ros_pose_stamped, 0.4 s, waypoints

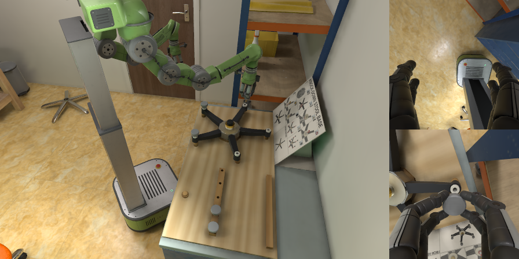R 629 -232 150, -1 0 -100, 87 49 -1, 17, tips 20 -15 146, 18 18 146, -18 17 146, -18 -17 146. L 427 276 141, 0 0 -100, 0 -100 0, 126, tips 18 74 147, 18 -74 147, -18 -74 147, -18 74 147. Base. Camera -160 -1105 991, 33 64 -70, 88 -48 -2
right_pose: {position: {x: 0.6286, y: -0.2318, z: 0.1499}, orientation: {x: -0.504, y: -0.864, z: 0.004, w: 0.003}}
right_gripper: {position: 0.0169}
right_thumb: {thumb_x: 0.0197, thumb_y: -0.0152, thumb_z: 0.1458}
right_index: {index_x: 0.0184, index_y: 0.0177, index_z: 0.1459}
right_middle: {middle_x: -0.0184, middle_y: 0.0173, middle_z: 0.1461}
right_ring: {ring_x: -0.0184, ring_y: -0.0166, ring_z: 0.1457}
left_pose: {position: {x: 0.4274, y: 0.2761, z: 0.1413}, orientation: {x: -1.000, y: 0.000, z: 0.001, w: 0.000}}
left_gripper: {position: 0.1261}
left_thumb: {thumb_x: 0.0184, thumb_y: 0.0740, thumb_z: 0.1466}
left_index: {index_x: 0.0184, index_y: -0.0740, index_z: 0.1466}
left_middle: {middle_x: -0.0184, middle_y: -0.0740, middle_z: 0.1466}
left_ring: {ring_x: -0.0184, ring_y: 0.0741, ring_z: 0.1465}
base: {forward: 0.0000, left: 0.0000, turn_left: 0.000}

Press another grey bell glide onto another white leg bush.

right_pose: {position: {x: 0.6304, y: -0.2297, z: 0.1391}, orientation: {x: -0.503, y: -0.864, z: -0.001, w: -0.001}}
right_gripper: {position: 0.0017}
right_thumb: {thumb_x: 0.0177, thumb_y: 0.0018, thumb_z: 0.1388}
right_index: {index_x: 0.0204, index_y: -0.0083, index_z: 0.1339}
right_middle: {middle_x: -0.0164, middle_y: -0.0097, middle_z: 0.1341}
right_ring: {ring_x: -0.0164, ring_y: 0.0084, ring_z: 0.1337}
left_pose: {position: {x: 0.4267, y: 0.2755, z: 0.1417}, orientation: {x: -1.000, y: 0.000, z: 0.001, w: 0.000}}
left_index: {index_x: 0.0184, index_y: -0.0741, index_z: 0.1465}
left_middle: {middle_x: -0.0184, middle_y: -0.0741, middle_z: 0.1465}
base: {forward: 0.0001, left: -0.0001, turn_left: 0.000}
